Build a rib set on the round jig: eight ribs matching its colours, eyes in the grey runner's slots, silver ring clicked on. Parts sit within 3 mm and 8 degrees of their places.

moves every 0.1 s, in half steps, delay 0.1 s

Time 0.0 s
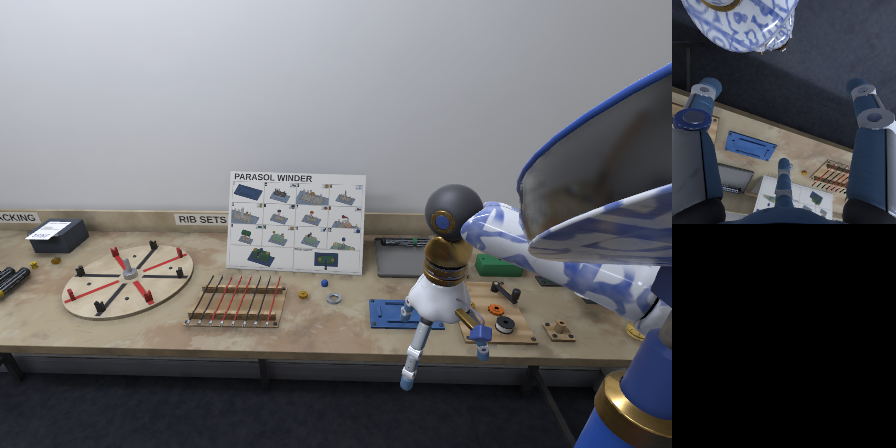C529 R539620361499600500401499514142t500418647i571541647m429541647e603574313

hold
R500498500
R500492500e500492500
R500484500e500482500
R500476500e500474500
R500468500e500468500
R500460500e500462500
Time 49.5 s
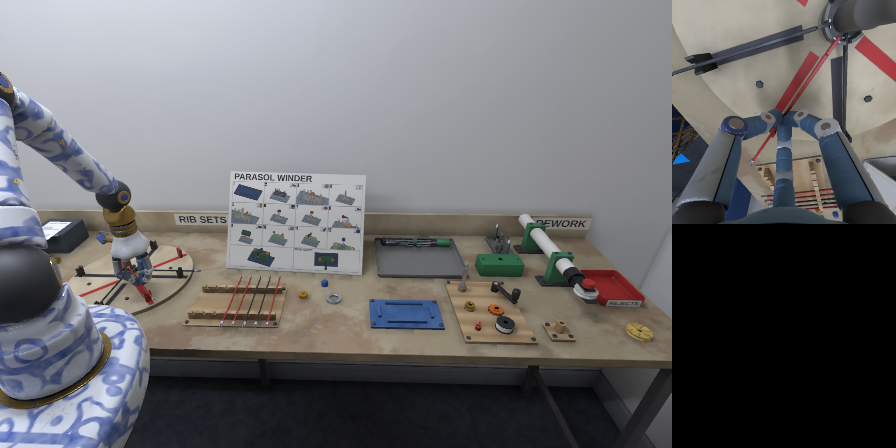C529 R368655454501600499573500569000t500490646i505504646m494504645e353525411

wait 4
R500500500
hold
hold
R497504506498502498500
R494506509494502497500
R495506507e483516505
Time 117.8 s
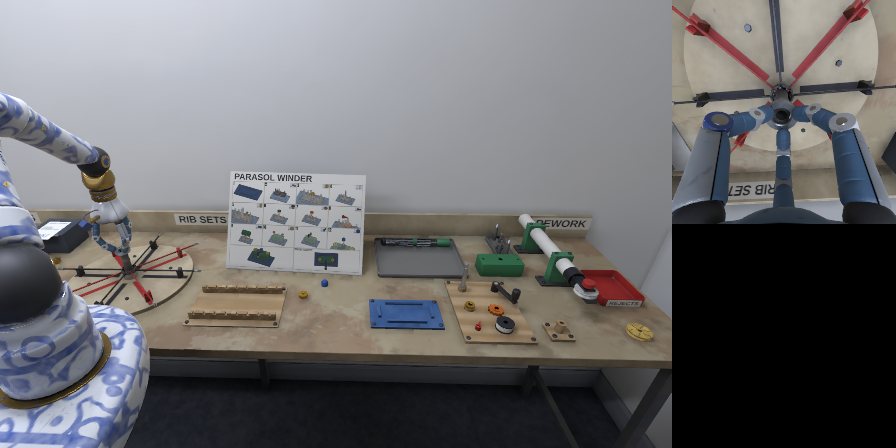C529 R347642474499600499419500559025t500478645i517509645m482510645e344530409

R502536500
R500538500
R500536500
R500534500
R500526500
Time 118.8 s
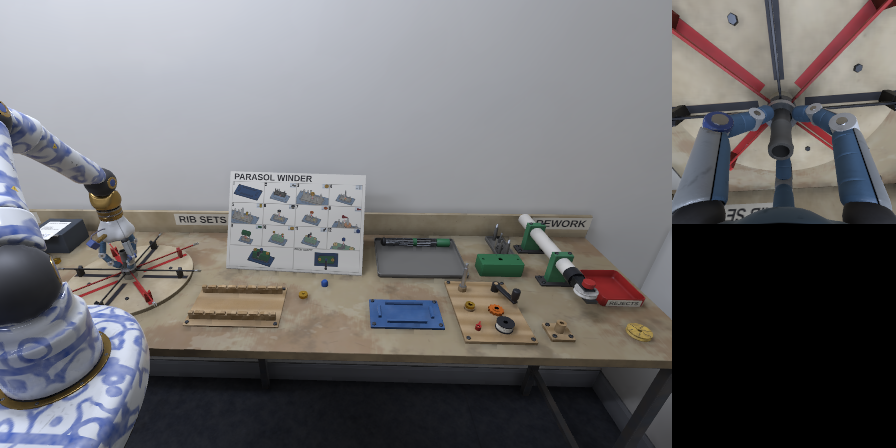C529 R347655474499600500419500559025t500478645i517509645m482510644e343537415

R500524500t500517492i477487486m521489488
R500526500
R500526500
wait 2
R500518500
R500512500
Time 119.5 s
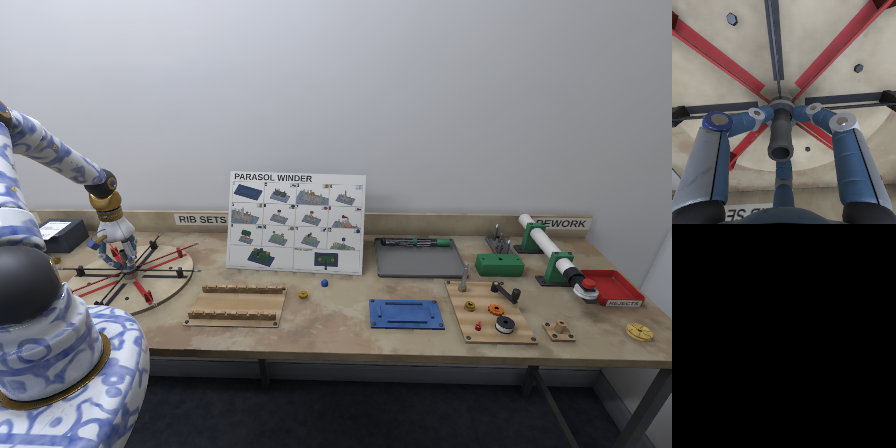C529 R347656474499600500419500559025t500478645i517509645m482510644e343537416

R500506500
R500500500
R500496500
R500494500
Rt500511495i484491491m514493493
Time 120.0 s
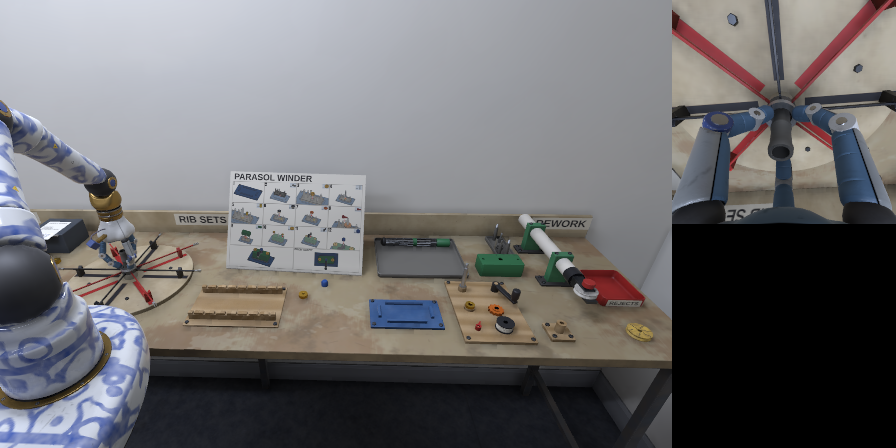C529 R347655474499600499419500559025t500478645i517509645m482510645e344537415

Ri485492491
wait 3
R500502500
R500504500
R500504500
hold
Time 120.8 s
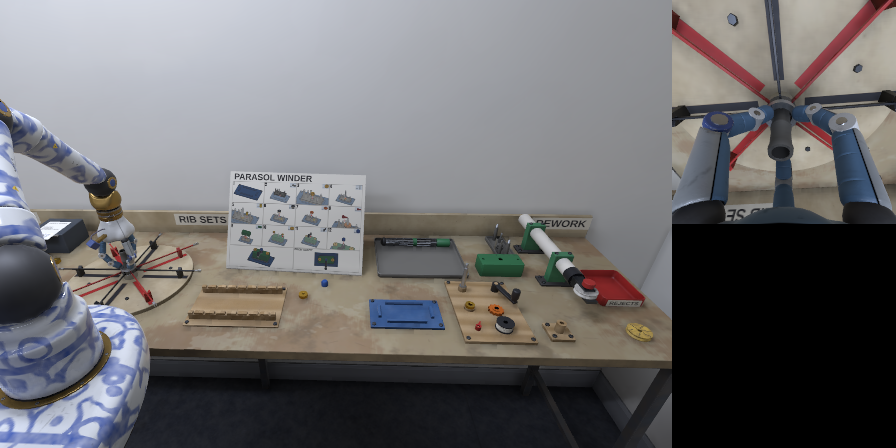C529 R347656474499600499419500559025t500478645i517509645m482510645e344537415

hold
Rt500509496i487493493m512494494
Rt500502499i496498497m503499498
Rt500493501i507504500m494504501
Rt500490502i511507502m491506502
R502500500t500489502i511507502m490507502
Rt500491502m494504502
Rt500498500i502501500
Rt500501500
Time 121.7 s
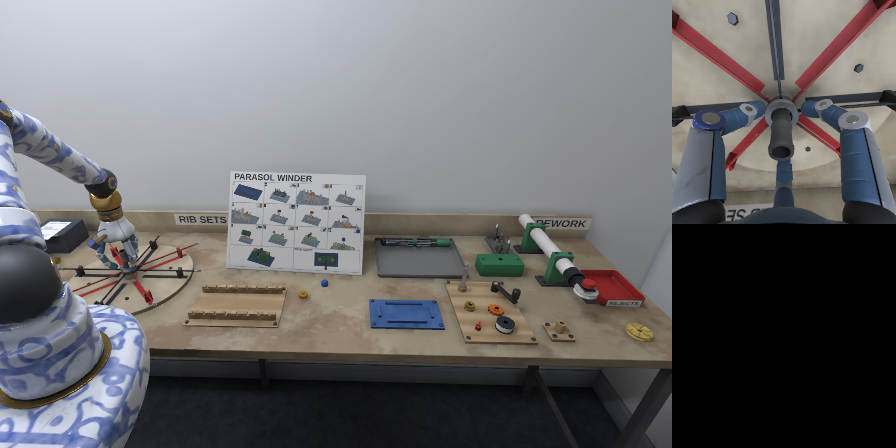C529 R348656474499600499419500559048t500467647i527516646m473516646e344537415

R500490500e495498495
R500476500e496488487
R500458500e501478482
R502444500
R503436496
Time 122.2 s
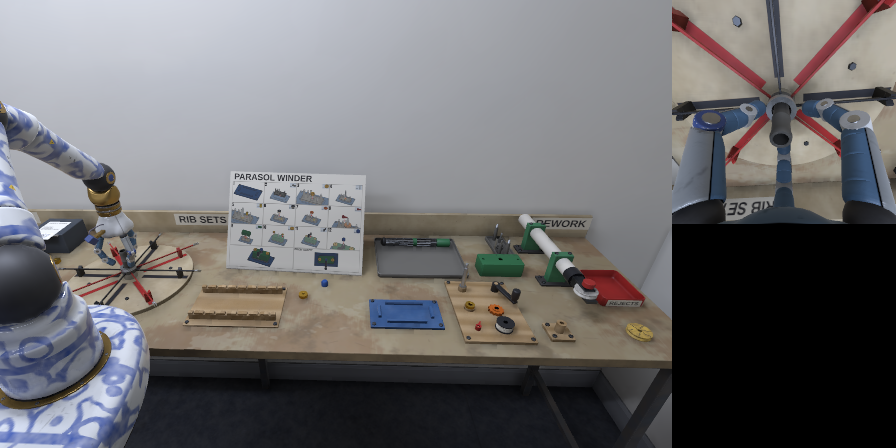C529 R348650475499600500419500559049t500468647i528516646m472516647e343534413

R507432495
R520432489
R540436478
R558444467
R572452457e533454463
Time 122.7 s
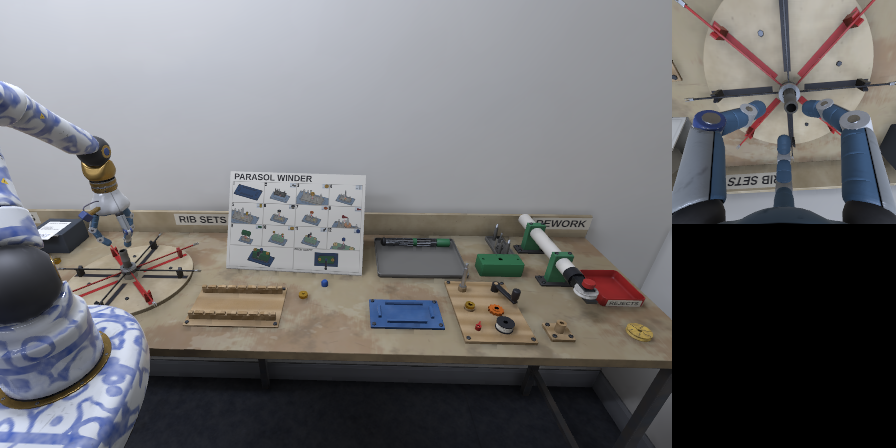C529 R352632472499600500419499559048t500468647i528516646m472516647e349523405

R581458453
R581462453
R579464454
R574464457
R562470466
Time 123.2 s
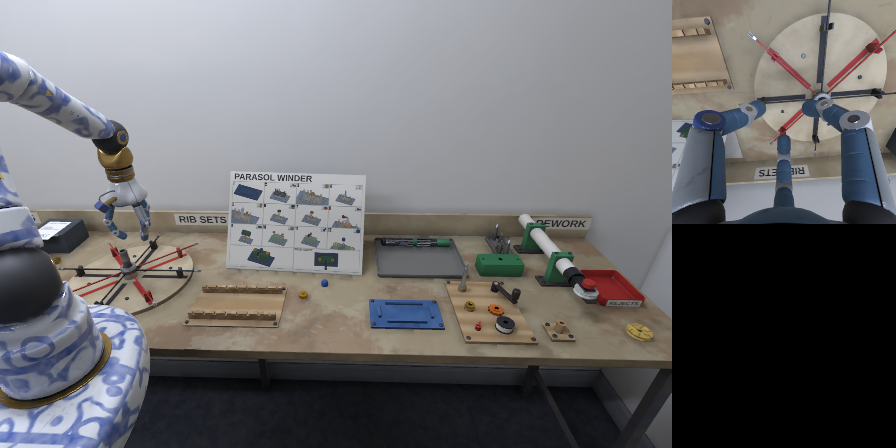C529 R373621459499600500419499559048t500468647i528516646m472516647e360510394

R544480477500500498500
R524490488
R509496495498502498500
hold
R500500500
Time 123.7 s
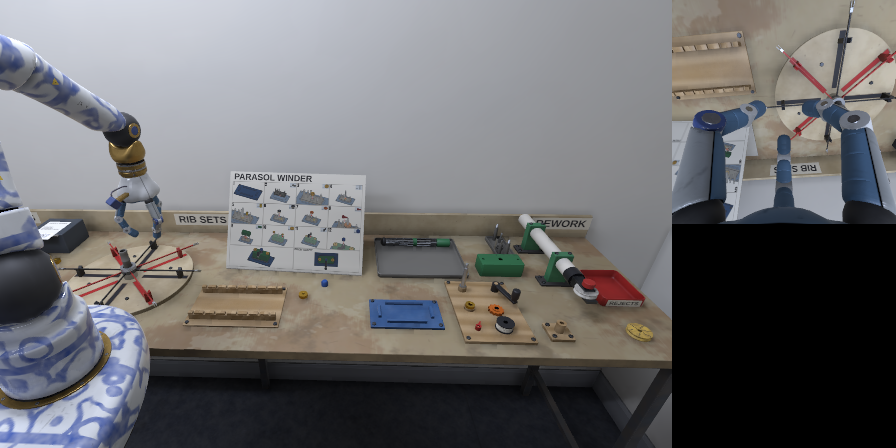C529 R383616454499600500420500559048t500468647i528516646m472516647e367506389

hold
hold
hold
hold
hold
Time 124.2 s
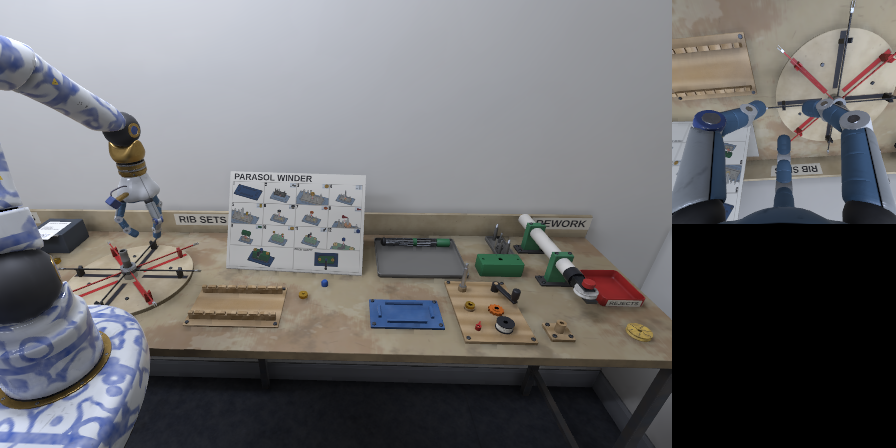C529 R383616454500600500420500560048t500468647i528516646m472516647e366506389

hold
hold
hold
hold
hold
